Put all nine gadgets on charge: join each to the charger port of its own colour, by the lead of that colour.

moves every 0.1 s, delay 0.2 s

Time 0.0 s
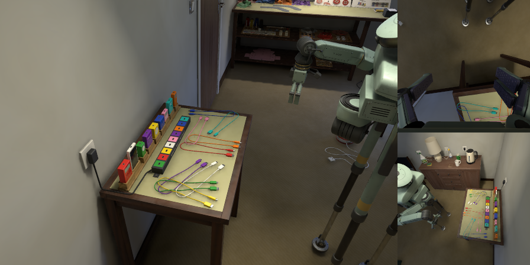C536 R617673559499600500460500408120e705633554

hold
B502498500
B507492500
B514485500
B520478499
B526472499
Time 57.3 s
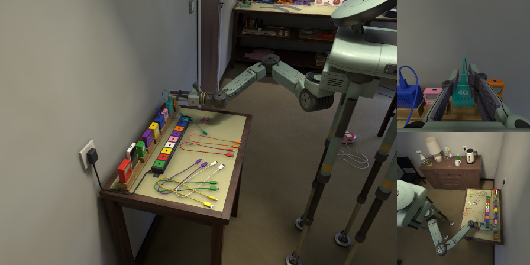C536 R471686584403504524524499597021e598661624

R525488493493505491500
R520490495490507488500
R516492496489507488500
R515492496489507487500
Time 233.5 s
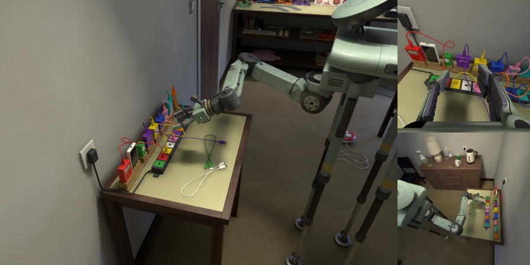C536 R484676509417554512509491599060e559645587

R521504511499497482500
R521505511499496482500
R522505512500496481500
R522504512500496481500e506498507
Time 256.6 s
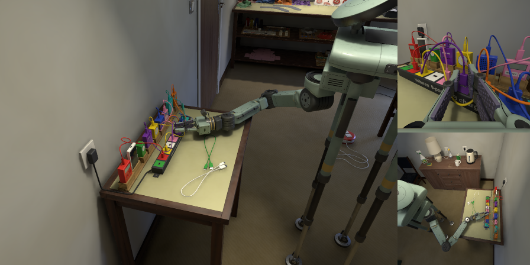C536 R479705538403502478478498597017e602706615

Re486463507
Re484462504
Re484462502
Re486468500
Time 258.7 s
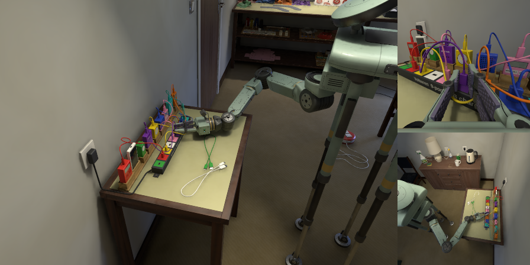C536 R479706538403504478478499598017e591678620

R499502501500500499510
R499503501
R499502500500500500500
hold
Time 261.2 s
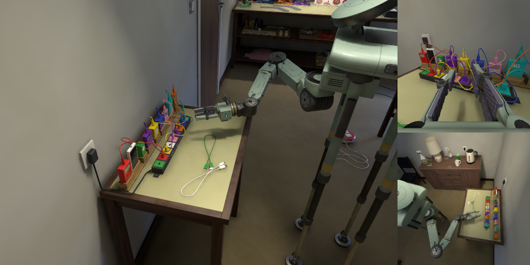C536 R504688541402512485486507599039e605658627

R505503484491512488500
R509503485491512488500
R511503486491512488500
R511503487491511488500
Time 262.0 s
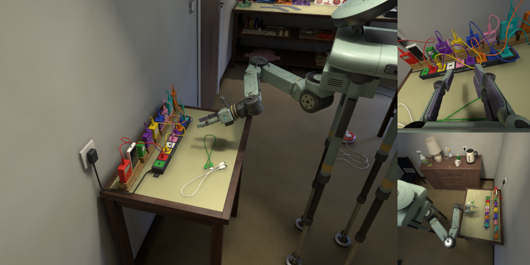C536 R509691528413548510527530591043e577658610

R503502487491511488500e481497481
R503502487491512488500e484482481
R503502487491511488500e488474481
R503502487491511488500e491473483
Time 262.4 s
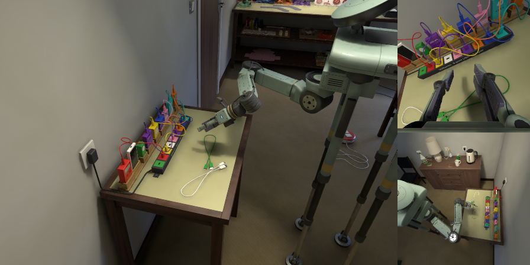C536 R510692522426565517549535580043e567660601

R503502487491511488500e492478484
R503503486491511487500e493482485
R503503486490511487500e494486486
R503502486490512488500e493496489
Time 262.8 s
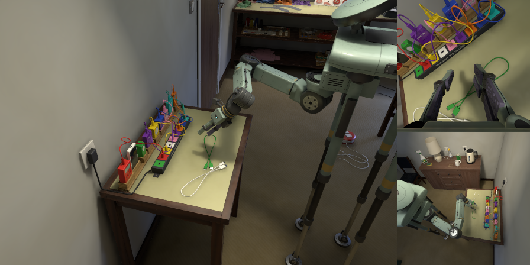C536 R512693517442579519568533565043e562649593

R503502486491512488500
R503502485491511488500
R504503485491511488500e493505491
R504504486491511488500e496495491
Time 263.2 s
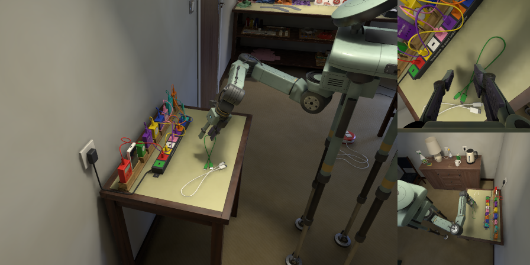C536 R513694510462591516584526547043e559646587

R503505485491511488500e496498492
R503506485491511488500e494507492
R503508485491511488500
R503509487492510490500
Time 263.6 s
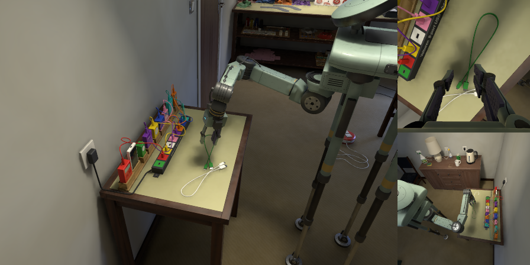C536 R515696504482598508595515529043e556647583

R502512489493508492500
R502514490495505495500
R501514492498502498500
R501511495
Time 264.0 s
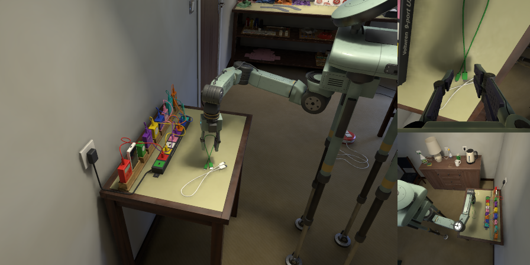C536 R516700498499600498599501513043e554653580

R500506498500500500500
R500502499
hold
hold
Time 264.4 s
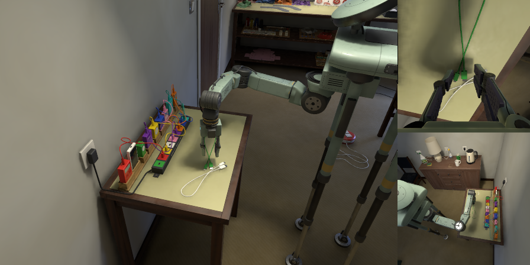C536 R517705495501600496599500511043e553657579

R502503490500499497488
R504506480501499493500
R506509474501498491500e488504472
R506511474501498491500e489504471
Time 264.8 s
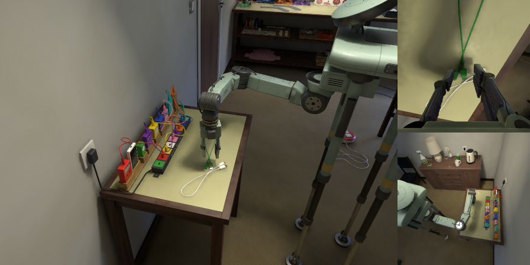C536 R517706492504600496599496512039e552657577

R504514482501498494500
R502516491500499496500
R500513497
R499509500
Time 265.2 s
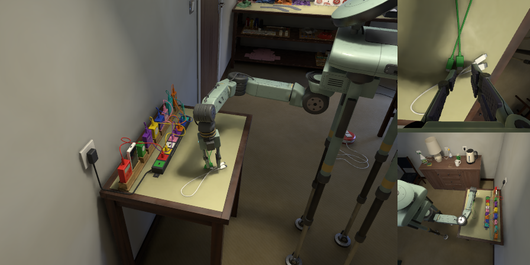C536 R520711483516599499598484514031e548660566

R497505503
R494505506
R492506510500500501500
R493505513
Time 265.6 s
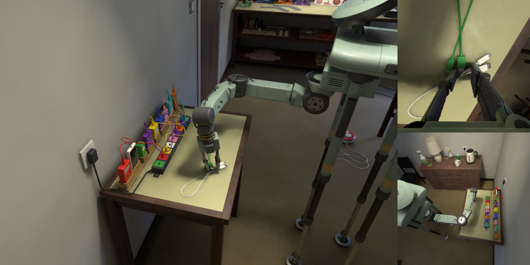C536 R519713483516599498598484515030e548662565

R495504514500501502500
R497503514500501504500
R500502513500500507500e507494518
R501502512500500508492e508494519
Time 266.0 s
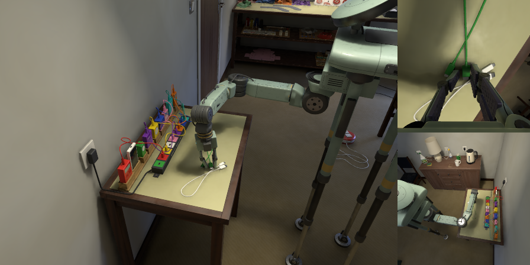C536 R516715488513599497598487514030e549663569

R501502509499500507500
R501502505499500505500
R500504503
R500505502
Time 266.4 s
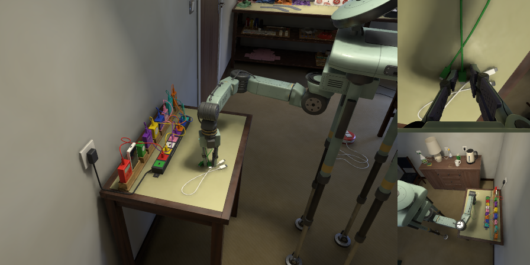C536 R517715492502600496599498514024e551661576

hold
R500505502501500500476
hold
hold
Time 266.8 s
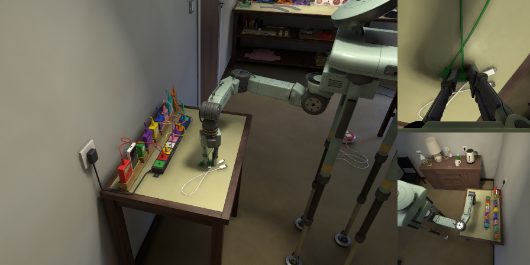C536 R517715492501600495599499514024e552662578

hold
hold
hold
hold
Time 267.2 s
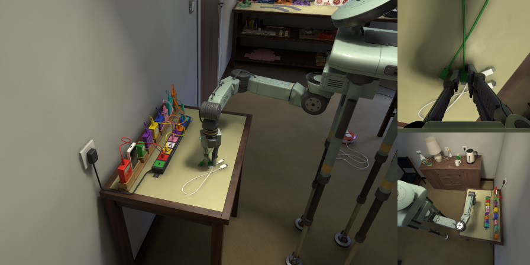C536 R517715493502600495599499514016e552662578

hold
R498504501501500501510
hold
hold
R500505501
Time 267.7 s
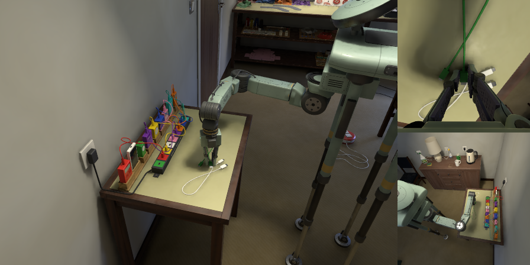C536 R517715493502600495599499515018e552662578

R500503502502500500500
R500501504503501500500
R500501505504502501500
R500503505
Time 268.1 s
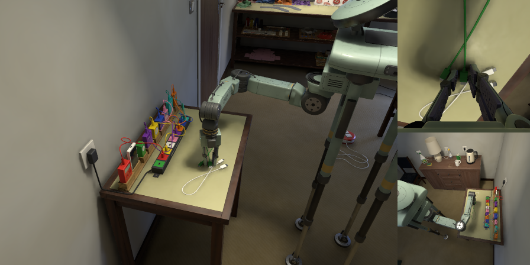C536 R517715493501600495599499514025e552661578

R499503504502501500500
R499503503
R500504501501500500473
hold
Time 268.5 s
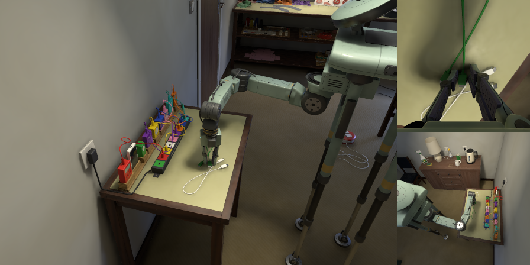C536 R517715494501600498599500512026e552660578

hold
hold
hold
hold
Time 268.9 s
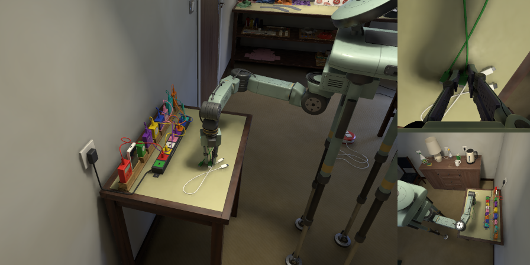C536 R517715495501600499599499512018e552660578

R498503501
hold
hold
hold
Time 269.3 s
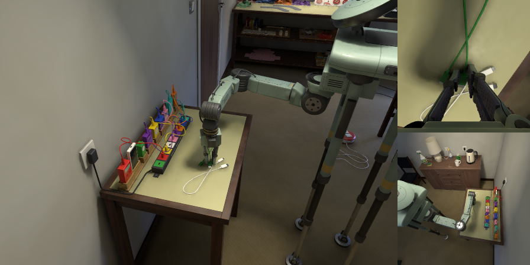C536 R517715495501600499599499512017e552660578

R499503501501500501527
hold
hold
hold
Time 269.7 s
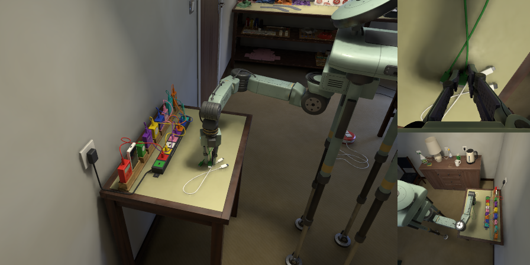C536 R517715495500600499599500512020e552660578

hold
hold
R500499500
R499495500
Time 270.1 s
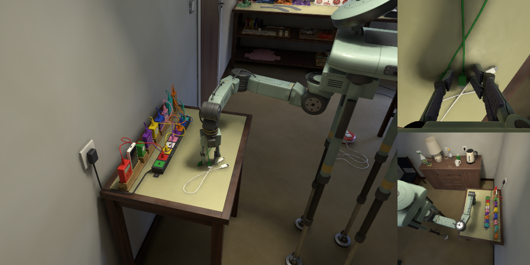C536 R517716495500600499599500512042e552660578

R499490501
R499486504
R499488505
R500492502
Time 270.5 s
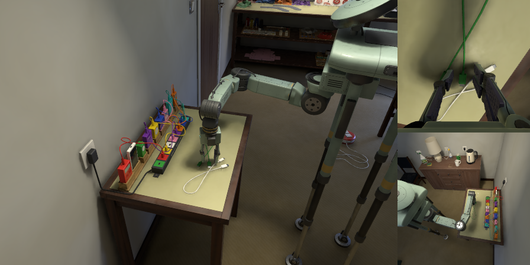C536 R516712495500600500599500512044e552659578

R500495500
hold
hold
hold
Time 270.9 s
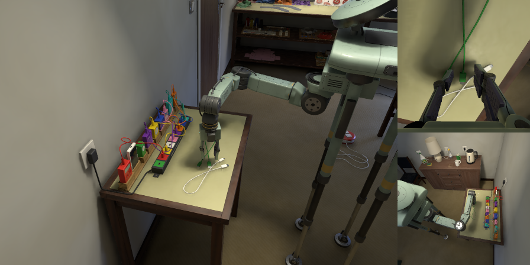C536 R516709496500600500599500512044e552658578

R499504502499503500479
R498509504498505499500
R499512504497505499500e503505507
R499512503498505500500
R500510502
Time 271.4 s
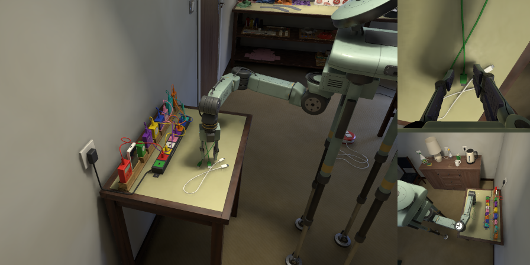C536 R516711497501600498600499508037e553659579

R500508500
R500504498
R500501495
R500501492
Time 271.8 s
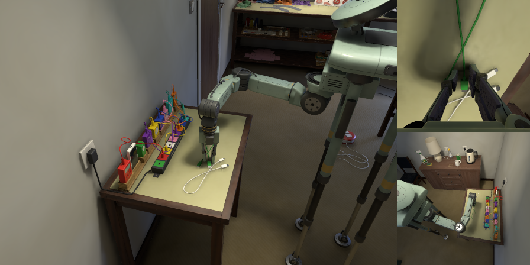C536 R516716498501600496600499504023e554661581

R500502490
R500503493
R500504497499500500477
hold
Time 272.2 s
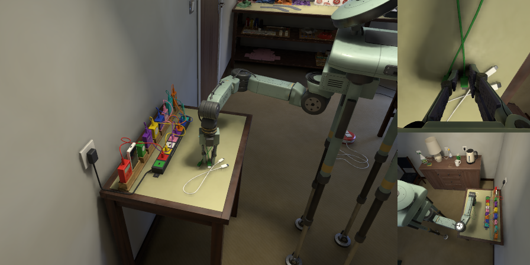C536 R516716495501600497600499504023e552661579

hold
hold
hold
hold
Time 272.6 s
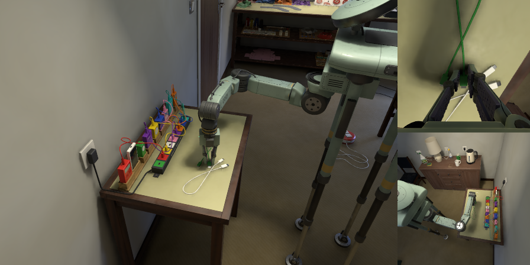C536 R516716495501600497600499504017e552661578

hold
hold
R498495499501499502500
R497486499504497504500
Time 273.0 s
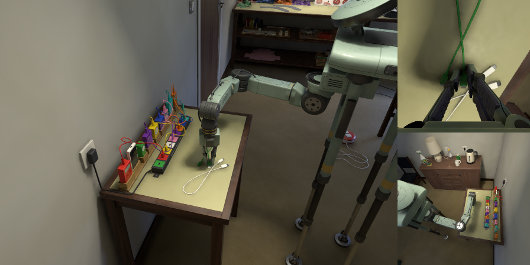C536 R516716495501600497600499504016e552661578

R497479499508494507500
R496477499511492509500
R493479497512491509500e497472482
R489482496512490509500
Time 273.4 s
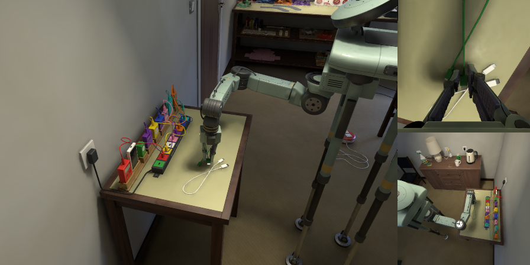C536 R515709494493600504599506511016e552657576

R487484494513490510500
R486487493513490511500
R485489493513490511500
R485490493512491510500
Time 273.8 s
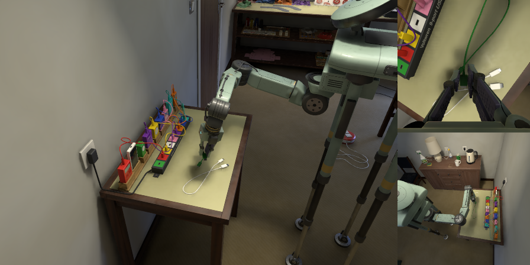C536 R510702492477595521595517527016e550646567

R486491493512491510500
R485491493513490510500
R485491492513490510500e501486480
R486491492512490510500e501488481
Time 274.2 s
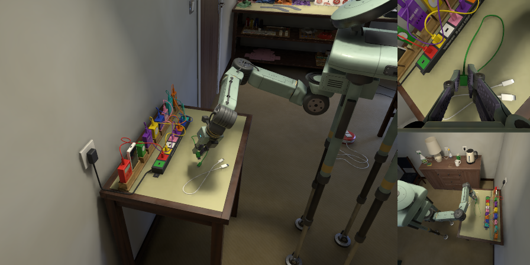C536 R503697489459585533586524545016e549640557

R486491492512490510500e501490483
R485491493512490510500e502490484
R485491493512491510500
R485491492512491510500
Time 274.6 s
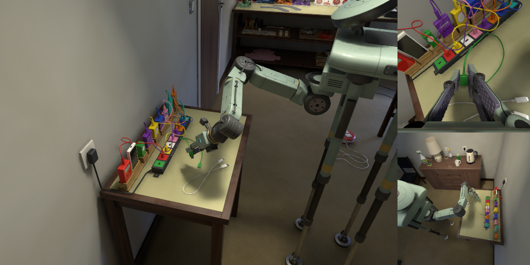C536 R497693485441570540574526562016e550635548

R485492492512490510500
R484493493513490510500
R484495494513490510500
R482497495512490510500e498504493
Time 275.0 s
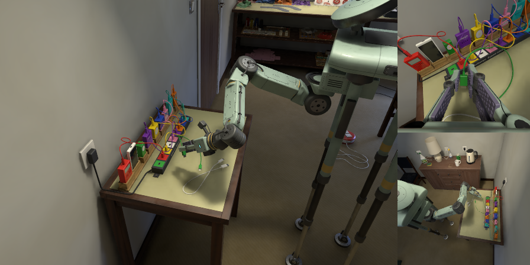C536 R490690482426552542560524577016e551632542

R482501496512490510500e496511498
R481505499512490510500
R482509501512490510500e496511499
R483510502513490510500e494516504
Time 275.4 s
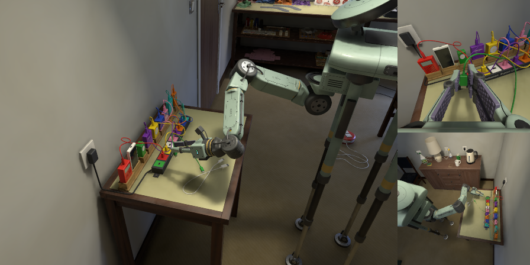C536 R482689480413532538545516588016e550634538

R484512503512491509500e494518505
R484513504511491508500e495517506
R484514504508493507500e495519507
R484514504505496505500e496517504
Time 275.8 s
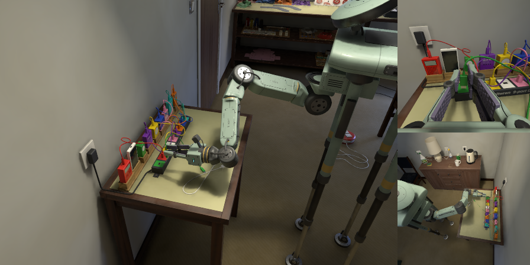C536 R474694480405512529530504595016e548640539

R486512504
R489510503501499500500
R493506502
R496504502
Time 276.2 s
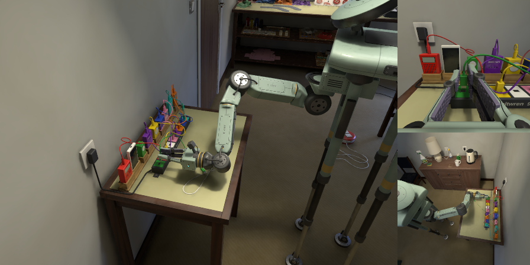C536 R468699482403505524524500597016e546647540

R498503501
R498502500
hold
hold
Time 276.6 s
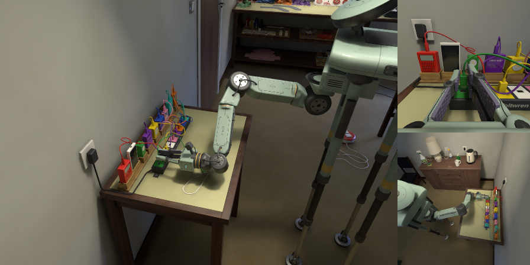C536 R466701483403505524524499597016e546649541

hold
R502501499
R503502498
R502504499
R500505500
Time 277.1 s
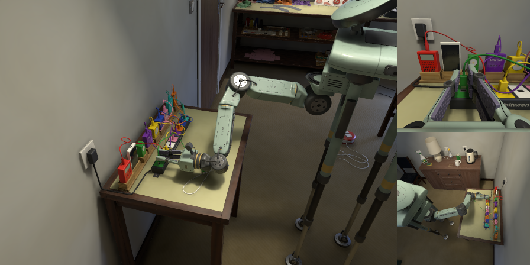C536 R466702482403505524524499597016e546649540

R500506500
R500506500
R500507500
R500508500499500499500
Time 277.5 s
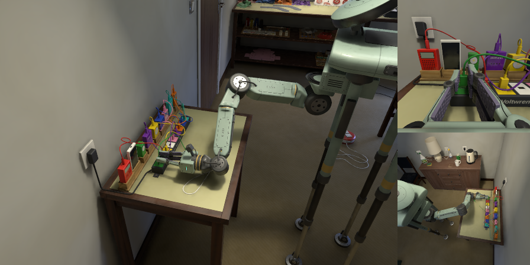C536 R466703482403504524524499597016e546650540

hold
hold
hold
R499510500
R499513500
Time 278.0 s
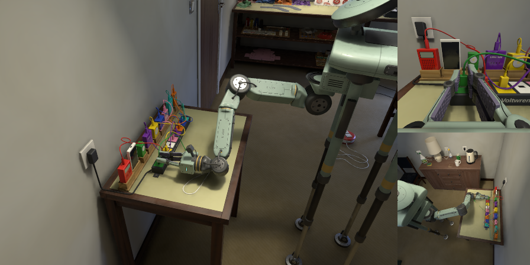C536 R467704482403504524524500597016e545652540

R499515500
R499516500
hold
hold
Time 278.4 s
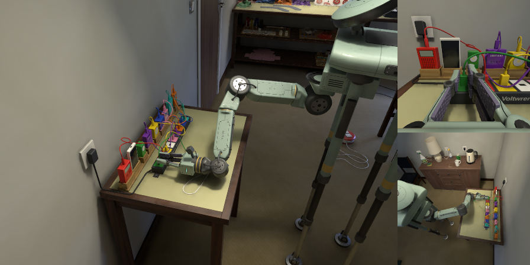C536 R466705482403503524524500597016e545653539

R500509500
R500504500
R501501500
R501499500
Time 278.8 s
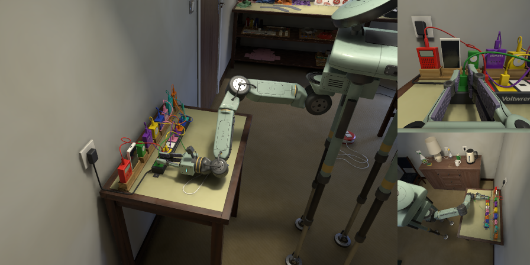C536 R466705482403503524524500597016e545653539

R501498500
hold
hold
R501499500
